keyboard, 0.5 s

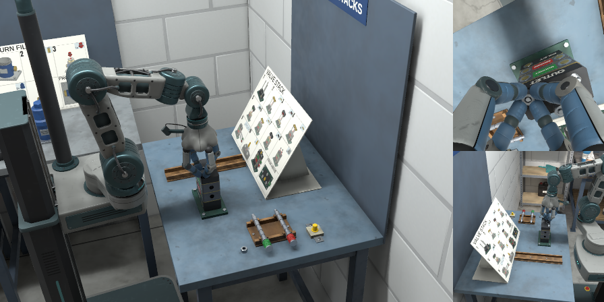R -122 926 1331, 1 100 0, 81 0 59, 12, tips 0 -15 157, 16 0 157, 0 15 156, -16 0 157. Base. Camera 1080, -3 54 84, 100 5 0

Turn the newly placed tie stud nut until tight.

> e57 x11
